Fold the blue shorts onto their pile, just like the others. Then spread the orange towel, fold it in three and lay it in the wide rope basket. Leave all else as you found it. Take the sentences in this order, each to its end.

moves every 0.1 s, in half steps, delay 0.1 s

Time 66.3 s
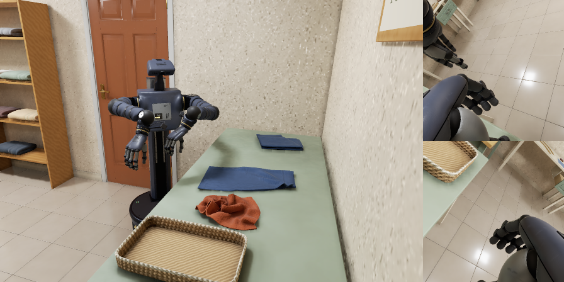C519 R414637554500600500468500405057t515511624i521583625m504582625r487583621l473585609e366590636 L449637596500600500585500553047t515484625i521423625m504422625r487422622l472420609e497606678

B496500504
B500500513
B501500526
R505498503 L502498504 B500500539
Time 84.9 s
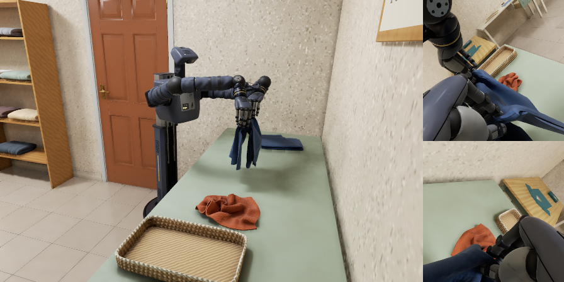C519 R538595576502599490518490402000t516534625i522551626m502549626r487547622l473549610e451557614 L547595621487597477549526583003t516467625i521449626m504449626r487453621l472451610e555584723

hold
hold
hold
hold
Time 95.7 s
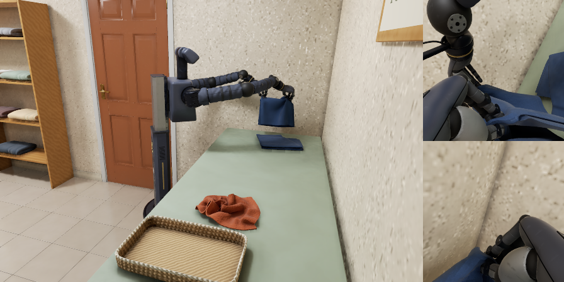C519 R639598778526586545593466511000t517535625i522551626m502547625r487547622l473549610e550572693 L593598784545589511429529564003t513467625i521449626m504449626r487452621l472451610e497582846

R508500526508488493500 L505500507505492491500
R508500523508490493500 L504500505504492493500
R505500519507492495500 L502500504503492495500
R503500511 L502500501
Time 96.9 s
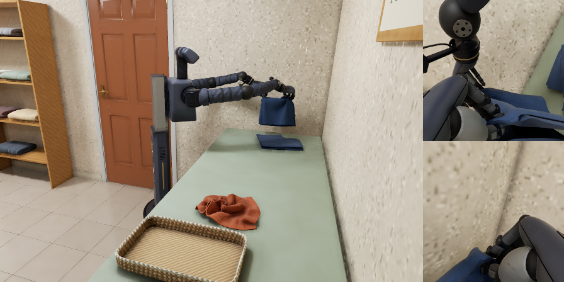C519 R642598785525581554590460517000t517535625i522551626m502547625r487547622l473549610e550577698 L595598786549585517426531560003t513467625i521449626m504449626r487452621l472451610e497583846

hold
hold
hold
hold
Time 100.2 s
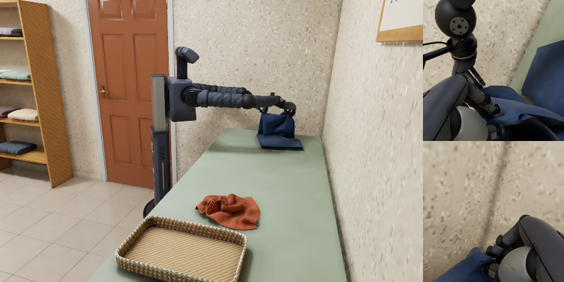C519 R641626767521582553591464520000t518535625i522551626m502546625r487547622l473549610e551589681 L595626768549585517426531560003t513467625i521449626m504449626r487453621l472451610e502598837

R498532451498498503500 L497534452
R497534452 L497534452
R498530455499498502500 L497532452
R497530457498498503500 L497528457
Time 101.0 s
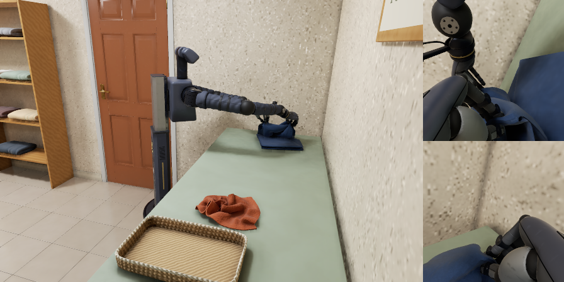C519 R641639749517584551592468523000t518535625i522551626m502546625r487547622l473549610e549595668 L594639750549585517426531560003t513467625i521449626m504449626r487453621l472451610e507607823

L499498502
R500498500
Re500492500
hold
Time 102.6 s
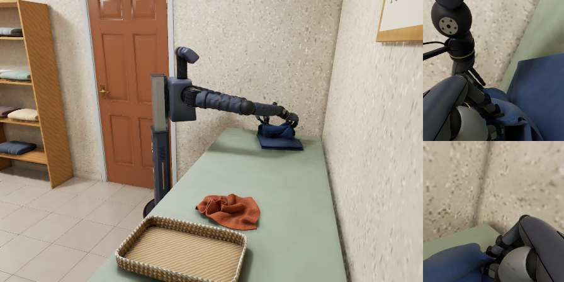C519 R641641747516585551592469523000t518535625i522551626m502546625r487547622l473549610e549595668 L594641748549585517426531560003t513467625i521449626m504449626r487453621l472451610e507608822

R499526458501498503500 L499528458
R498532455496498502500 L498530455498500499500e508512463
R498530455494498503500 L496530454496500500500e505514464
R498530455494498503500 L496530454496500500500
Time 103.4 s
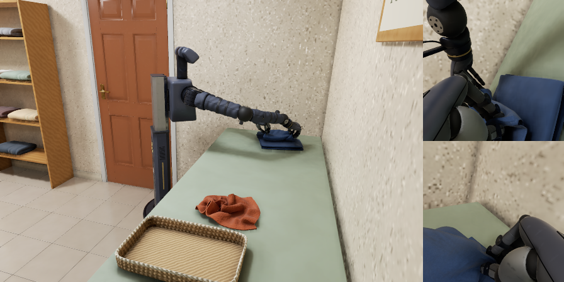C519 R640654728511588546593474527000t517535625i522551626m502546625r487547622l473549610e545602660 L594654730549586514426533558003t513467625i521449626m504448626r487453621l472451610e509616807

R500526461494500503500 L497526461493500500500
R499520465494498503500 L497522468
R498520471494498503500 L498520471496500500500
R500516477495500501500 L498516476496500500500
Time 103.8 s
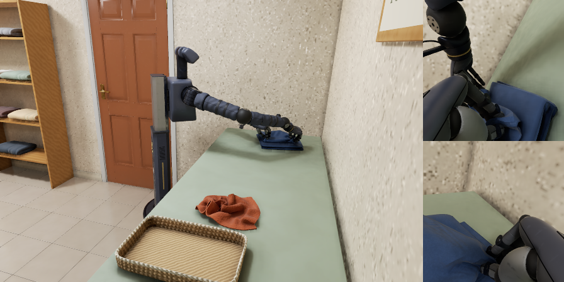C519 R640659720509590543593477529000t517535625i522551626m502546625r487547622l473549610e544605658 L594659722549586511426535557003t512467624i521449626m504448626r487453621l472451610e508620799

R499512481495500501500 L498514480495500501500
R501508487 L498508487496500500500
hold
hold
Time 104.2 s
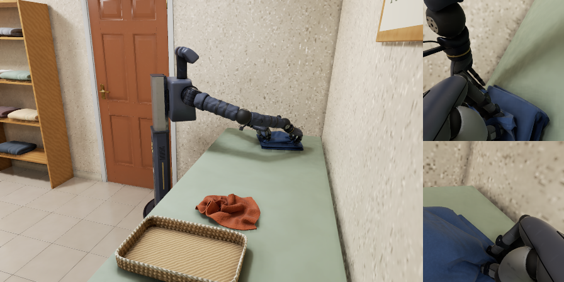C519 R640661717509591541593478529000t517535625i522551626m502546625r487547622l473549610e543606657 L593661719550586509426537556003t511466624i521449626m504447627r487452621l472451610e507621796

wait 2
R501504494496500500500 L501506494497500501500
R502506489493500500500 L502506489495500501500
R503508483493500500500 L502508485493500500500
R505508480490500501500 L502508480493500500500
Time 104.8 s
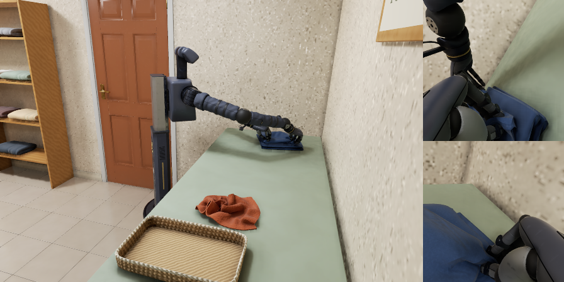C519 R640661716509592538593479530000t517536625i523551626m502546625r487547622l473549610e543605657 L594661717549587506426539555004t511466624i521449626m504447627r487452622l472451610e507622794

R504508477490500501500i496479490 L503510479490500501500
R506510478490500501500 L502510480490500501500
R505510480490500501500 L503510483493500500500
R505510484 L504510486493500500500
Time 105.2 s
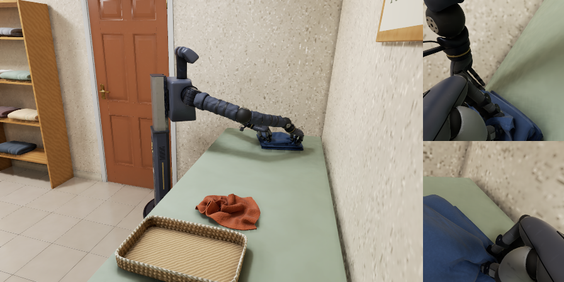C519 R641661713508594533593481531000t518536625i522552626m502546625r487547622l473549610e544604657 L594661714549587501426541553004t510466624i521449626m504446627r487452622l472451610e506623792

R503510488496500500500 L503510490
L501508494
hold
hold
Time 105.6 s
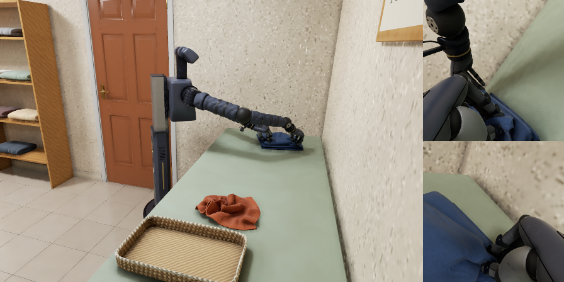C519 R641661711508595531593482532000t518536625i522552626m502546625r487547622l473549610e544604657 L594662712550587499426543552004t510466624i521449626m504446627r487452622l472451610e506624791

hold
R505508496t501530486i497481491m502495496r500502500l499502500 L498508499t508469487i498517492m501511494r500499500l499498500
R508508498t499512495i498497498m501508500r499511501l497511501 L496508500t506486495i499500499m500498498r499489501l498488501e503496506
R508508498t498488500i499517500m500520501r499526501l498523501 L496506500t505508500i500484501m500487499r500478501l498475501e504492509
R510506499t497477500i500524499m501529501r500526500l500524500 L496504502t505520501i500475501m501478499r500477501l500474500e504494509
R509504501t497475500i500524498r501517499 L496502502t506523501i500477498m501480498r501485499l502481499e506490510
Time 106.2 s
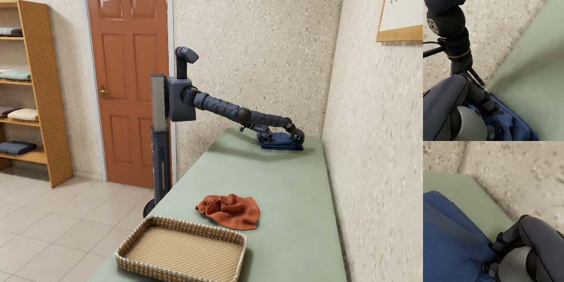C519 R642662711508595530593482532003t518537624i521556626m503554625r486558623l470560611e544604658 L593662712549587499426543552008t510465623i521443627m503441627r486441623l470440611e507623792

R507500504t497480499i500514499r501509499l501509499 L497500505t504521500r501492499e506488510
R506498506t498487499i500504500m500505500r501505499l501506499 L495502509t504519500i500495499m500496500r501494499l501496499
R506498506t498491499 L494502510t504517500i500500501
R507500504t499496499 L495502509t504515500i500501500m500501500
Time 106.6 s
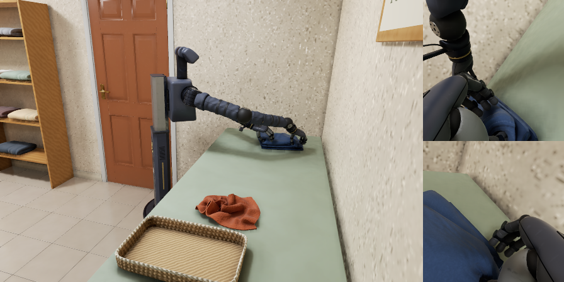C519 R643662711508595530593482532051t515512624i521579625m504577626r487577622l472578610e545605660 L593661712549587499426543552044t514480623i521421625m504421625r487425622l472421610e508621794

R505500503t499499500i500499500 L494504506t503514501
R505498503t499502500 L494504506t503513501
R506498501t500504501 L494504506
R506498501t500505501 L494504506
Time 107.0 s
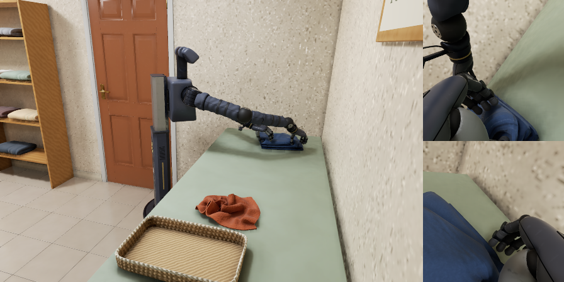C519 R644662712508595530593482532055t514508623i521578626m504578626r488578621l472580609e545605662 L592661713549587499426543552049t515486624i521422625m504422625r488422622l472420609e507621795

R506500501t500506501 L494504506t502509500
Rt500506500 Lt502509500
R503498502t500506500 L499500506t501508501
R502488501497500501500 L500490504500500504500t501507501
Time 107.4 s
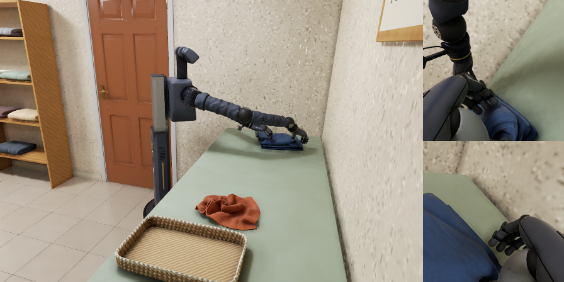C519 R645662712508595530593482532050t515512624i521578625m504578626r488578621l472580609e546605664 L591661714549587499426543552050t516487624i521422625m504422625r488422622l472420609e507622796

R502474501495500501500t499505500 L500478504499498506500t501505501
R501464498490500501500e504466493 L498466503496498507500t500500501
R498458496488500500500e506458490 L495458501494498510500t498493500
R497452494488500500500t501499500 L495450501495498513500t498492499e518454513
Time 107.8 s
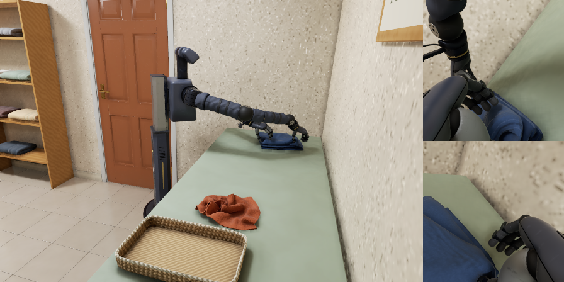C519 R646657712507596526593484532045t514517624i521578625m504578626r488578621l472580609e547601663 L590657714546589498424540551056t517493625i521422625m504422625r488422622l472420609e508619797

R497448494487500502500 L492446502495498513500t498493499e522442515
R497446489487500502500 L487446502495498513500e516448516
R495444488486500501500t500499500 L483446502494498515500e514446515
R493446484485500503500 L480444502492500514500t500499500e513446517
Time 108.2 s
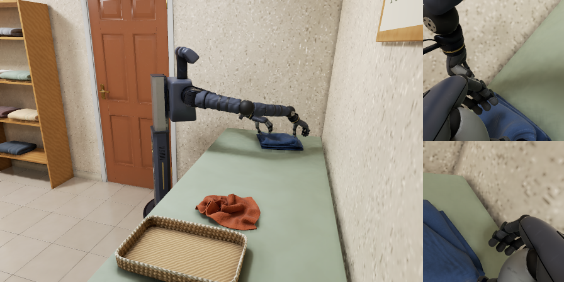C519 R645647710507598517593488534046t515517624i521578625m504578626r488578621l472580609e547592661 L588646714537593495420535548048t515485624i521422625m504422625r488422622l472420609e512609800

R494446483487500502500 L478446501493500512500e511452513
R493452480487500502500 L478450501496498511500e507450516
R493456480487498502500 L478456501496498511500e506448513
R495462481490498501500 L478462501497498510500e504462509
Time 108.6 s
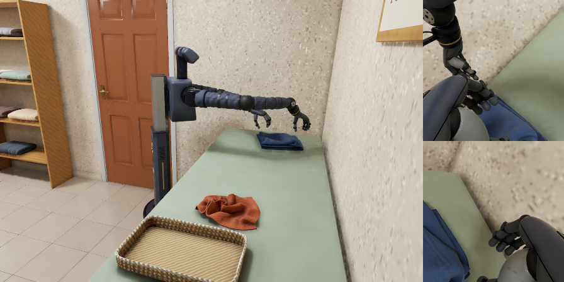C519 R644636706506600507594492535046t515516624i521578625m504578626r488578621l472580609e547585659 L583635715529595491416530546047t515484624i521422625m504422625r488422622l472420609e514598804

R495470485493500500500 L481470501498498508500e501478505
R497484494 L488484500497500505500e501492503
L497494501e500496504
R500500500
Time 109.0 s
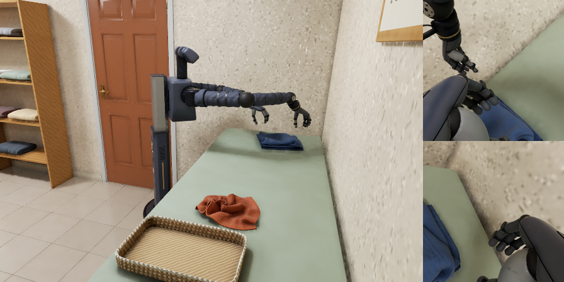C519 R643629703505600502593494535046t515516624i521578625m504578626r488578621l472580609e546581658 L579628714523597488414526544047t515484624i521422625m504422625r488422622l472420609e515593805

hold
hold
hold
R486498488500502500500 L496492502500494500500
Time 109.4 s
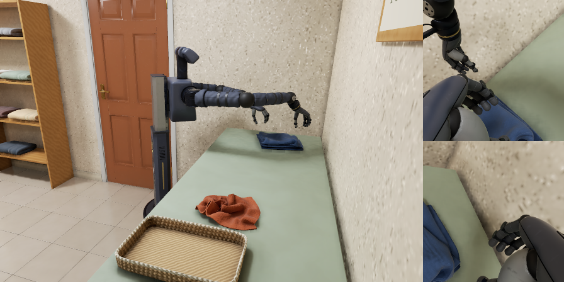C519 R643629702505600502593494535046t515516624i521578625m504578626r488578621l472580609e546581658 L580628715523597488414526544047t515484624i521422625m504422625r488422622l472420609e515592805

R473494475499506502500 L493486505501488503500
R463490465499508502500 L489480503501484503500e502470497
R457488462500508500500 L488478505501482503500e502460497
R452490456502510501500 L487474506500478504500e502462492
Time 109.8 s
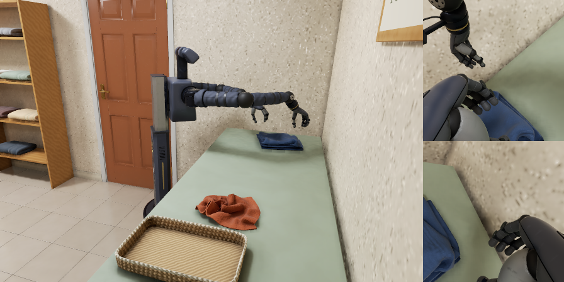C519 R638628698505600501595495532046t515516624i521578625m504578626r488578621l472580609e543580650 L578626715523597490411525538047t515484624i521422625m504422625r488422622l472420609e515590805

R448488454501510503500 L486472508500476504500
R444488449499510502500 L486470508500476504500
R441486445499512502500 L486468508501474505500
R437484441501514503500 L483468509501472505500e500462479
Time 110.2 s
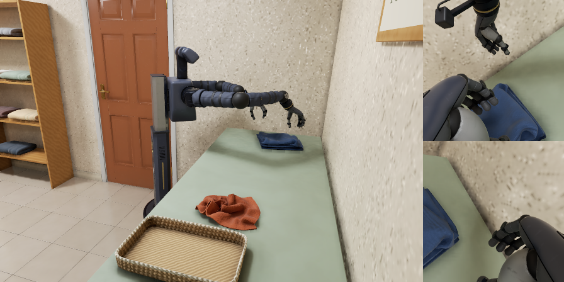C519 R628626688504600501597495525046t515516624i521578625m504578626r488578621l472580609e535578637 L576620717521597493405522522047t515484624i521422625m504422625r488422622l472420609e515583803

R435484440501514503500 L483466509501472505500e498446480
R434484439501514503500 L483464509500472507500e496448479
R434484439498512503500 L482464511499470506500e497464477
R435484440498512503500 L483466509500470504500e494462478
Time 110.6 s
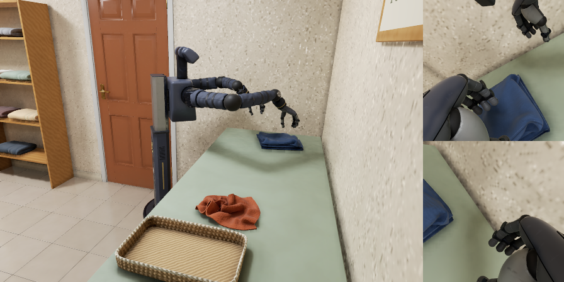C519 R614623675503600501599496515046t515516624i521578625m504578626r488578621l472580609e523579624 L572613719518598498402518502047t515484624i521422625m504422625r488422622l472420609e515574799

R435486441501514503500 L485466510501472505500e492452474
R436486442501514503500 L485466510501472505500e491456476
R440484444499512502500 L483468509501472505500e489458475
R445484447499510502500 L486470508501474505500e487456474
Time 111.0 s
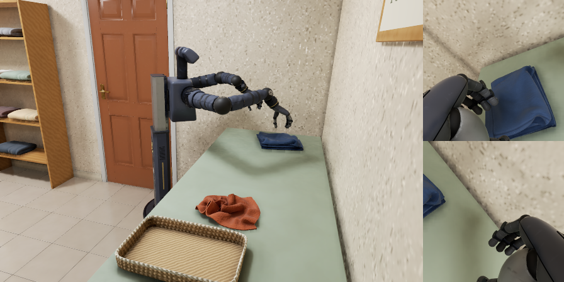C519 R600619662502600501600498505046t515516624i521578625m504578626r488578621l472580609e509581614 L569606721514599501403514481047t515484624i521422625m504422625r488422622l472420609e514565794

R447488451501510503500 L488472509500476504500e487460479
R452490456501510503500 L488474509500478504500e488466481
R456490461498510503500 L489476507500482504500e487466483
R463490465499508502500 L492480507500484504500e490476485
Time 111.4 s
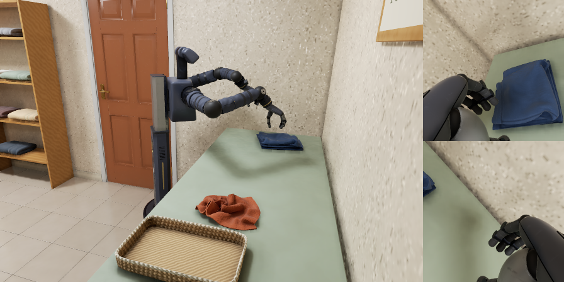C519 R589617651501600501600499497046t515516624i521578625m504578626r488578621l472580609e497585609 L565600723510599503408511463047t515484624i521422625m504422625r488422622l472420609e511557789

R469492470499506502500 L493484505501486503500e494486487
R482496483 L496490502
R494498494 L499496502500498500500
hold
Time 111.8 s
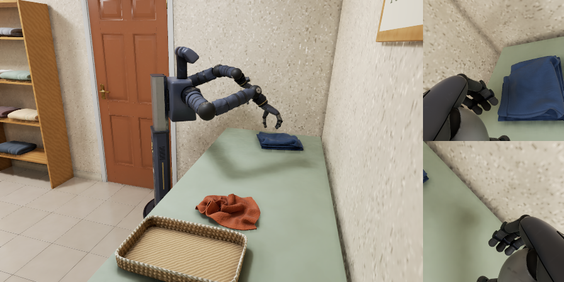C519 R582615645500600500600500492046t515516624i521578625m504578626r488578621l472580609e490587606 L564596724508600504411509455047t515484624i521422625m504422625r488422622l472420609e509553787

hold
hold
hold
R505504519500494500500 L502508513500502500500
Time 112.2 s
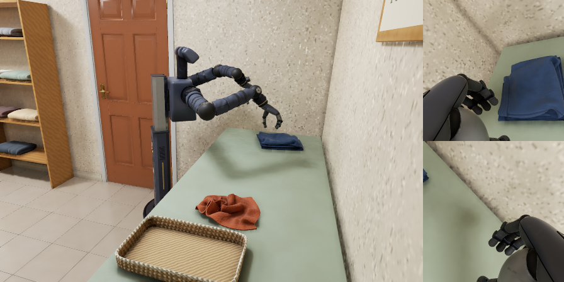C519 R582615645500600500600500492046t515516624i521578625m504578626r488578621l472580609e490587606 L564596724508600504411509454047t515484624i521422625m504422625r488422622l472420609e509553787

R511508541500486500500 L506516529499506502500
R516510556500480500500 L510520543499510502500
R519510564500478500500 L511522548499512502500
R520512569500474500500 L510524550501514503500
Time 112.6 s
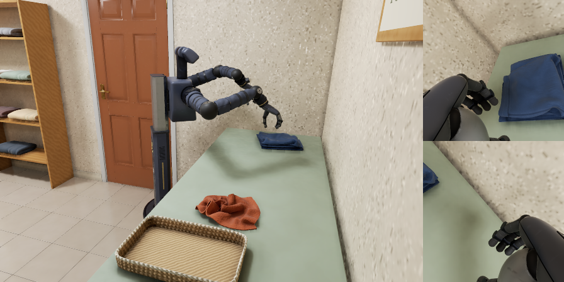C519 R584617652500600500600500501046t515516624i521578625m504578626r488578621l472580609e494586608 L565599729507600504410508458047t515484624i521422625m504422625r488422622l472420609e510555793

R521512572500472500500 L512526551501516503500
R522514577500470500500 L514528556499516502500e496514567
R524516586500468500500 L514532564499516502500e493518572
R526516591501466498500 L515534566499518502500e490520573
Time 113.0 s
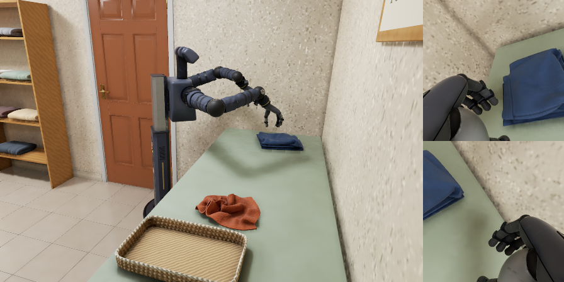C519 R589619667500600499598500521046t515516624i521578625m504578626r488578621l472580609e503583611 L567605740506600503405507468047t515484624i521422625m504422625r488422622l472420609e510558807

R527516594503464499500 L516534569501518503500
R527518597502464501500e562482540 L516536569501518503500
R527518597500464500500e564482546 L516536569499518502500
R529516598501464498500e566484554 L516536572499520502500
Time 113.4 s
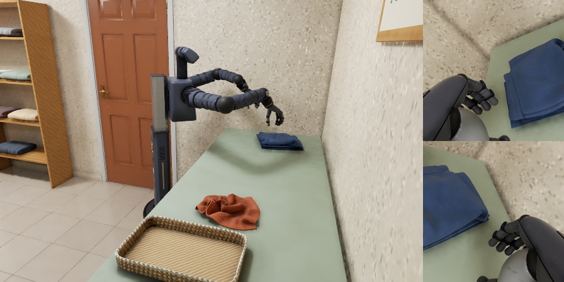C519 R594623687499600500589501546046t515516624i521578625m504578626r488578621l472580609e516580619 L571612754505600502402505481047t515484624i521422625m504422625r488422622l472420609e508563822

R529518598501462498500e564492558 L515536573500520504500
R527518597500464500500 L515536571500518504500
R527518594500464500500 L515536566499518502500
R527516589501466498500 L516534565499518502500
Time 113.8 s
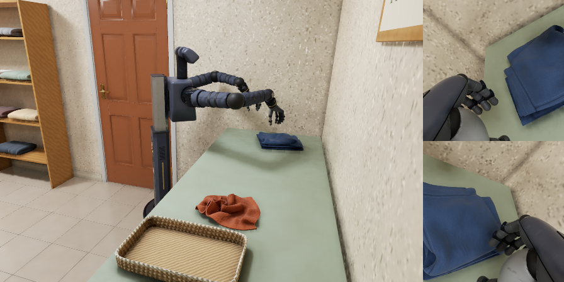C519 R600627708500600500573501568046t515516624i521578625m504578626r488578621l472580609e530577631 L574620770503600501400503495047t515484624i521422625m504422625r488422622l472420609e502569836

R524514586501468498500 L514532564499518502500
R523514580500470500500 L513530558499516502500
R522514575500470500500 L512528555499514502500e478518531
R520514569501474498500 L512526551499514502500e482512524
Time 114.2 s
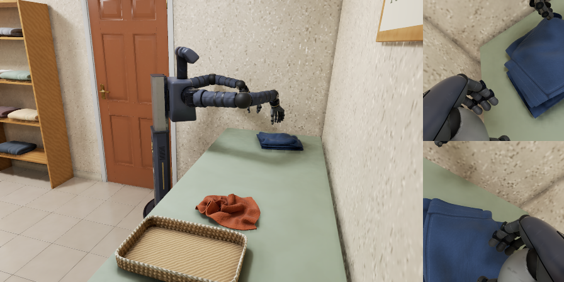C519 R606630727500600500554501584046t515516624i521578625m504578626r488578621l472580609e541580647 L577627783501600500400501509047t515484624i521422625m504422625r488422622l472420609e497576845

R520512562501476498500 L511522545500512500500
R516510553500480500500 L508518539500510500500
R511508545500482500500 L507516532502508501500
R507504527 L505510519500506500500
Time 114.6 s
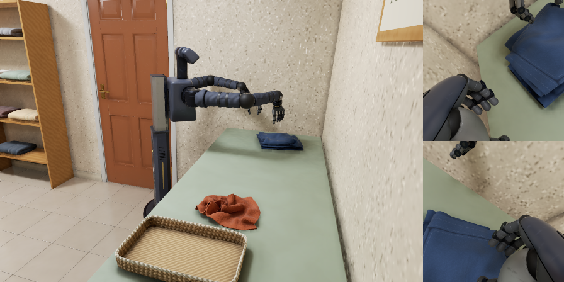C519 R610633740500600500538500593046t515516624i521578625m504578626r488578621l472580609e547583661 L579632793501600500402501518047t515484624i521422625m504422625r488422622l472420609e493579850

hold
L498498499500500500500
hold
hold
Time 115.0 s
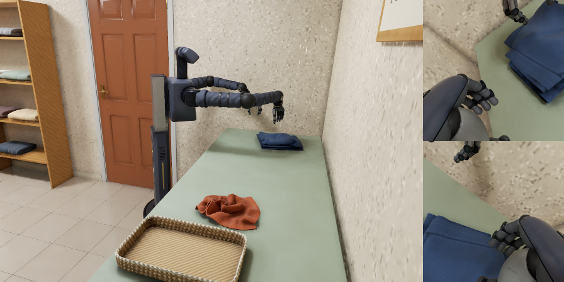C519 R611634744500600500534500594046t515516624i521578625m504578626r488578621l472580609e549584665 L579634796500600500402500520047t515484624i521422625m504422625r488422622l472420609e492580851

hold
R502500501 L502502501
R502500501
hold
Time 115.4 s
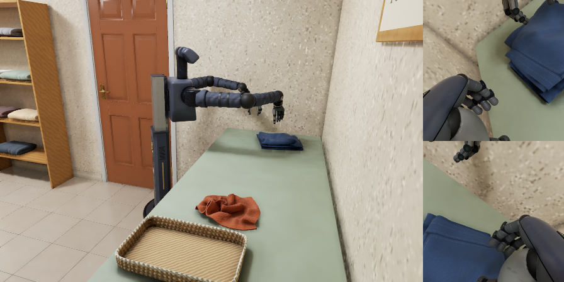C519 R611634744500600500534500594046t515516624i521578625m504578626r488578621l472580609e549584665 L580634796500600500402500520047t515484624i521422625m504422625r488422622l472420609e492580851

hold
B500500499
B500500496
B500500490
B500500484
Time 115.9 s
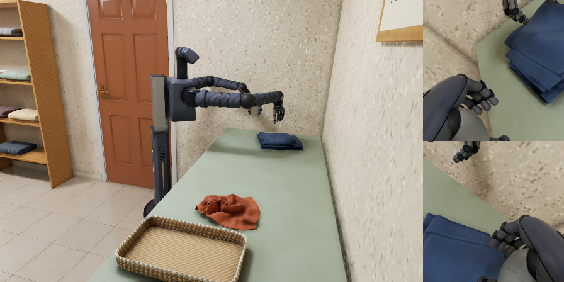C519 R611634743500600500534500594046t515516624i521578625m504578626r488578621l472580609e548584665 L580634795500600500402500520047t515484624i521422625m504422625r488422622l472420609e493580850

B500500479
R500500496 L499500497 B500500475
B500500470
B500500465
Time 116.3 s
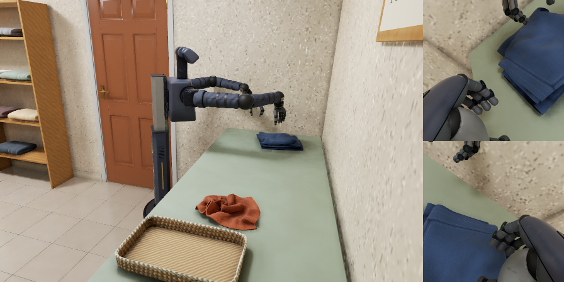C519 R611634733500600500540500592046t515516624i521578625m504578626r488578621l472580609e544584658 L583634787500600500403500526047t515484624i521422625m504422625r488422622l472420609e499580847

L501500498 B500500460
B500500455
L499498497 B500500451
B500500447
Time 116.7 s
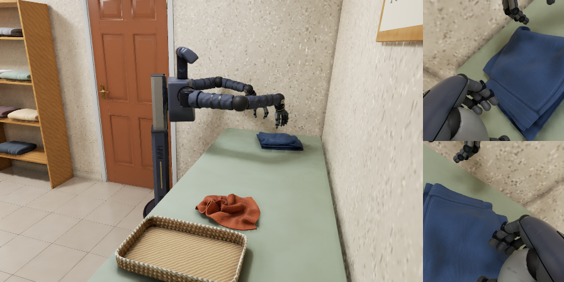C519 R610634712500600500550500587046t515516624i521578625m504578626r488578621l472580609e535584646 L588634769500600500407500537047t515484624i521422625m504422625r488422622l472420609e512580838

B500500443
R498500499 B500500439
L501500498 B500500436
R499500497 B500500432
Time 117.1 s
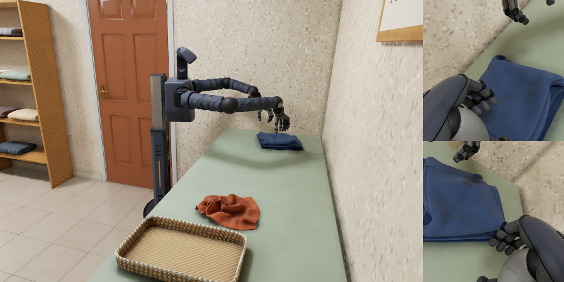C519 R604634683500600500564500577046t515516624i521578625m504578626r488578621l472580609e518584630 L592634742500600500415500552047t515484624i521422625m504422625r488422622l472420609e529580824

B500500429
R498498499 B500500426
B500500423
B500500420
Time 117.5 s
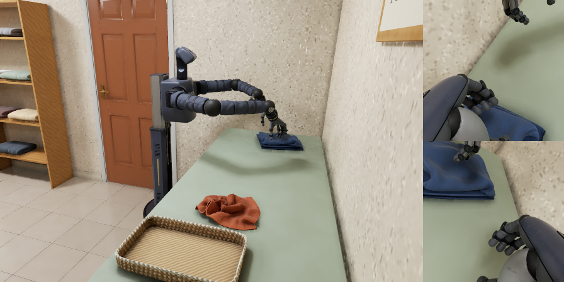C519 R589634649500600500578500562046t515516624i521578625m504578626r488578621l472580609e495584615 L590634709500600500427500569047t515484624i521422625m504422625r488422622l472420609e545580802

B500500418
L498498499 B500500417
B500500415
L497498501500502500500 B500500414
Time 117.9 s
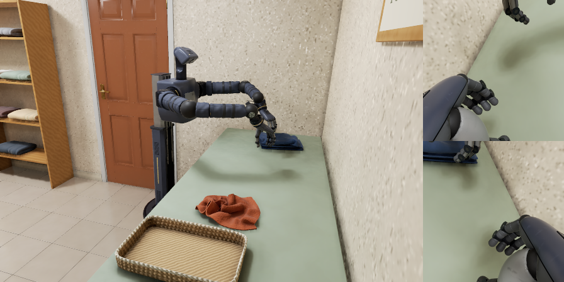C519 R564634614500600500591500541046t515516624i521578625m504578626r488578621l472580609e464584604 L580634672500600500446500584047t515484624i521422625m504422625r488422622l472420609e558580773

B500500413
R498500499 B500500412
L500500500 B500500411
B500500411
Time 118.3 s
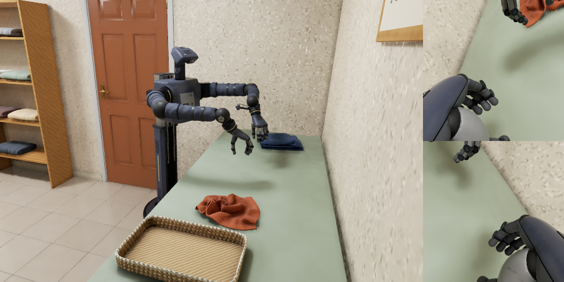C519 R529634585500600500599500517046t515516624i521578625m504578626r488578621l472580609e430584601 L559634637500600500470500595047t515484624i521422625m504422625r488422622l472420609e564580740

R499498502 B500500412
B500500412
B500500413
B500500414
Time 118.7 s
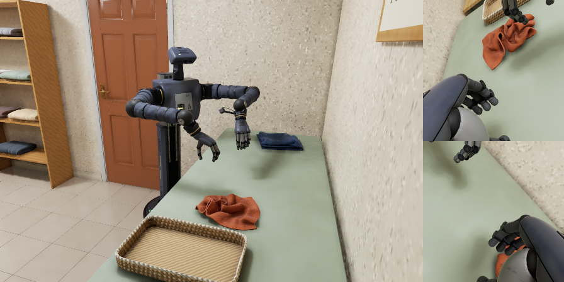C519 R487634565500600500600500490046t515516624i521578625m504578626r488578621l472580609e395584606 L529634608500600500496500600047t515484624i521422625m504422625r488422622l472420609e561580706

B500500416
B500500417
B500500420
B500500422
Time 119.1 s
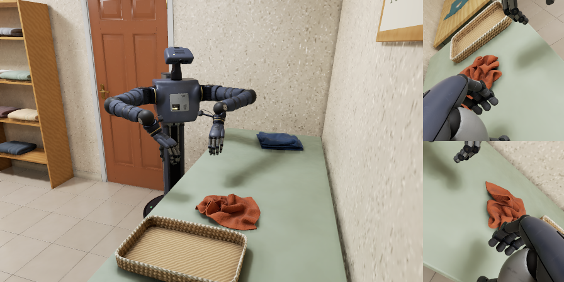C519 R443634558500600500594500466046t515516624i521578625m504578626r488578621l472580609e365584620 L495634588500600500521500598047t515484624i521422625m504422625r488422622l472420609e550580675

B500500425
R502500501 B500500427
B500500431
L502500501 B500500434
